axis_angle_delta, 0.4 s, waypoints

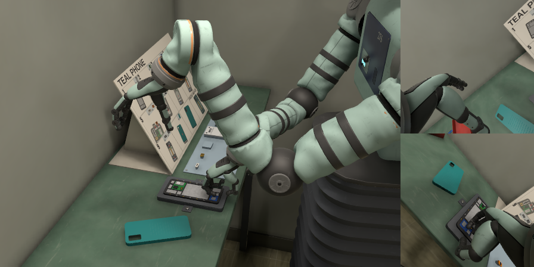R 380 63 21, -15 2 -99, 98 -11 -16, 14, tips 14 22 91, 14 59 96, 5 37 62. L 535 188 284, 0 0 -100, -100 0 0, 81, tips 13 10 103, 18 -89 104, 3 -90 105. Base. Camera 347 899 695, 9 -86 -51, -99 -11 1

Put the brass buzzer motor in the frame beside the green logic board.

right position: 2.6 -6.7 3.0; rotation: -0.34 -0.90 -0.28 3.0; gripper: 0.4; thumb: 0.0 0.3 0.0; index: 0.1 -0.6 -0.3; middle: 0.0 0.0 0.1
left position: 0.0 -0.1 0.1; rotation: 0.97 0.25 0.02 0.1
base: 0.0 0.0 0.0
